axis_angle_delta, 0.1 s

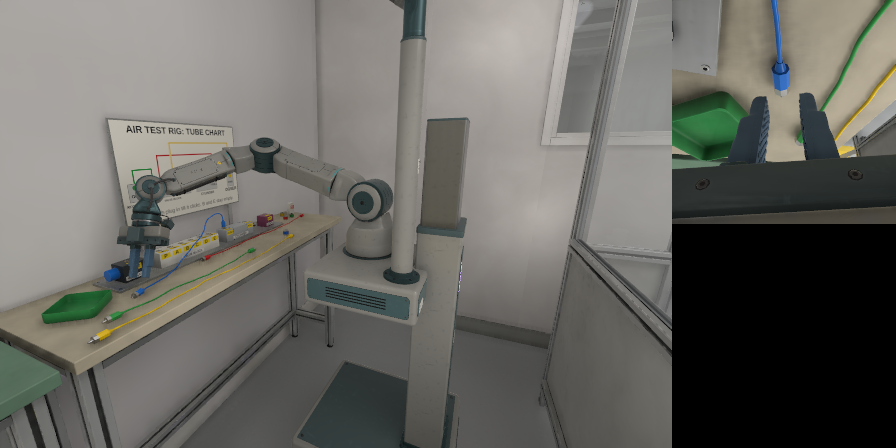R 544 408 57, -17 39 -90, -92 -39 0, 23. Base. Camera -229 847 376, 42 -87 -25, -90 -43 -1

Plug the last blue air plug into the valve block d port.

position: 0.0 0.3 -0.4; rotation: 0.40 -0.17 -0.90 0.6
base: 0.0 0.0 0.0
